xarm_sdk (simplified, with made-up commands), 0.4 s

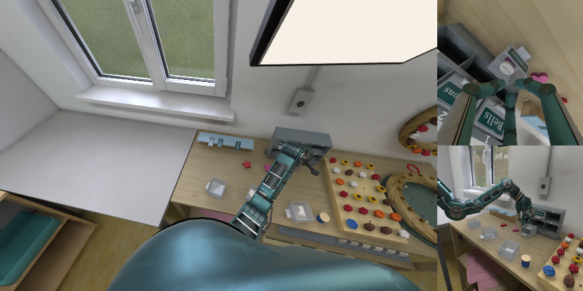R 375 -485 105, 38 -21 -90, 25 96 -12, 21, tips 0 -18 152, 16 10 153, -16 9 152. Base. Camera 101 -25 732, 59 -21 -78, -33 -94 0
arm.set_servo_cartesian([375.3, -485.4, 104.6, -172.3, 24.6, 168.7])
arm.set_gripper_position(121)
arm.move_thumb(0.0, -18.5, 152.1)
arm.move_index(16.5, 9.5, 152.7)
arm.move_middle(-16.4, 9.5, 152.4)
base.move(0.0, 0.0, 0.0)

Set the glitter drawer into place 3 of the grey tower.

arm.set_servo_cartesian([383.4, -466.3, 84.0, -178.8, 32.8, 151.4])
arm.set_gripper_position(56)
arm.move_thumb(0.0, -15.3, 151.3)
arm.move_index(11.8, 6.9, 151.0)
arm.move_middle(-12.1, 7.0, 150.7)
base.move(-0.2, 0.0, 0.0)
